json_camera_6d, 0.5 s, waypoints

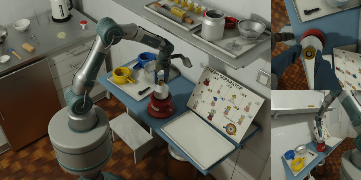R 177 -56 1863, 4 74 67, 98 -17 12, 43. Base. Camera 1449, -4 -74 -67
{"arm": {"position": [0.177, -0.056, 1.863], "rotation": [-0.202, -0.653, 0.730, 0.978, -0.167, 0.121], "gripper": 0.043}, "base": [0.000, 0.000, 0.000]}

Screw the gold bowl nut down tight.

{"arm": {"position": [0.161, -0.066, 1.874], "rotation": [-0.974, -0.120, 0.193, 0.223, -0.662, 0.716], "gripper": 0.043}, "base": [0.000, 0.000, 0.000]}
